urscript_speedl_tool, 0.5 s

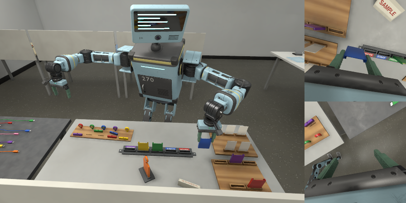R -649 618 1018, 0 100 0, -95 0 33, 110. L 295 659 626, 1 100 0, -100 1 4, 61. Base. Camera 816, 0 55 83, 100 -1 0

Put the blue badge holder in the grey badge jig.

speedl(in_tool([0.000, 0.000, 0.000, 0.00, 0.00, 0.00]), a=5) # right
rq_move(0) # right
speedl(in_tool([-0.031, 0.222, 0.049, 0.00, 0.00, 0.00]), a=5) # left
rq_move(122) # left
set_base([0.000, 0.000, 0.000])
